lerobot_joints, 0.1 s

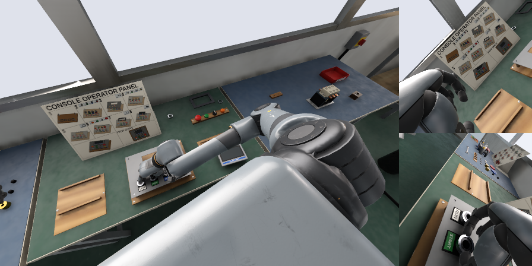R joints 34 44 -82 116 24 -41 25, 378 36 57, 0 1 -100, 39 92 1, 12, tips 16 27 107, 26 66 109, 6 45 64, -13 42 57. L joints 50 129 -73 138 108 -22 -9, 420 393 291, 0 0 -100, -91 42 0, 19, tips 18 -21 108, 26 -70 109, 6 -44 75, -13 -40 67. Torso joints 824. Base. Head -33 57. Camera 110 -38 715, 45 -29 -84, -54 -84 0
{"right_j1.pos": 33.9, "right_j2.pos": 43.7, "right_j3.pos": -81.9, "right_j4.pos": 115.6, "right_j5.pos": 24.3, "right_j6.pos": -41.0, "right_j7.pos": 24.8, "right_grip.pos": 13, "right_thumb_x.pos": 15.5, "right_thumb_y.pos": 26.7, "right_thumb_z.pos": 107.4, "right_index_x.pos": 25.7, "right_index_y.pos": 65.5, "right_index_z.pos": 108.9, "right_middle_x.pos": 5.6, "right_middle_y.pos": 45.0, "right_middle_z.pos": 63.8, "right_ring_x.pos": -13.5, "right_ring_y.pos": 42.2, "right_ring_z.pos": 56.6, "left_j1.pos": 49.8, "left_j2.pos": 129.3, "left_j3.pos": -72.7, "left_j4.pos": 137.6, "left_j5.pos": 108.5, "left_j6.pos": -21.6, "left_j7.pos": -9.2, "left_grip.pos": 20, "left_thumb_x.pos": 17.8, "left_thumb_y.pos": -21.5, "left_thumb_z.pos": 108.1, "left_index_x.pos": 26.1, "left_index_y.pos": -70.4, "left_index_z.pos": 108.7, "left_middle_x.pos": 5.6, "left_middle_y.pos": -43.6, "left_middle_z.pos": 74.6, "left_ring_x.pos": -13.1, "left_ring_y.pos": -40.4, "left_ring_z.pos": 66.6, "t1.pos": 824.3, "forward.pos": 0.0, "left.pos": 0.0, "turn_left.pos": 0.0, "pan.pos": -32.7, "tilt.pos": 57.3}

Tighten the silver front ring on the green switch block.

{"right_j1.pos": 16.8, "right_j2.pos": 35.1, "right_j3.pos": -73.6, "right_j4.pos": 115.0, "right_j5.pos": -2.4, "right_j6.pos": -57.6, "right_j7.pos": 48.3, "right_grip.pos": 0, "right_thumb_x.pos": 18.9, "right_thumb_y.pos": 37.5, "right_thumb_z.pos": 103.3, "right_index_x.pos": 24.7, "right_index_y.pos": 53.5, "right_index_z.pos": 102.9, "right_middle_x.pos": 5.6, "right_middle_y.pos": 45.1, "right_middle_z.pos": 63.9, "right_ring_x.pos": -13.4, "right_ring_y.pos": 42.4, "right_ring_z.pos": 56.6, "left_j1.pos": 49.8, "left_j2.pos": 129.4, "left_j3.pos": -72.8, "left_j4.pos": 137.7, "left_j5.pos": 108.5, "left_j6.pos": -21.6, "left_j7.pos": -9.3, "left_grip.pos": 20, "left_thumb_x.pos": 18.3, "left_thumb_y.pos": -21.6, "left_thumb_z.pos": 108.1, "left_index_x.pos": 26.2, "left_index_y.pos": -70.3, "left_index_z.pos": 108.7, "left_middle_x.pos": 5.6, "left_middle_y.pos": -44.0, "left_middle_z.pos": 74.3, "left_ring_x.pos": -13.2, "left_ring_y.pos": -40.4, "left_ring_z.pos": 66.7, "t1.pos": 824.4, "forward.pos": -0.1, "left.pos": 0.0, "turn_left.pos": 0.0, "pan.pos": -32.6, "tilt.pos": 57.3}
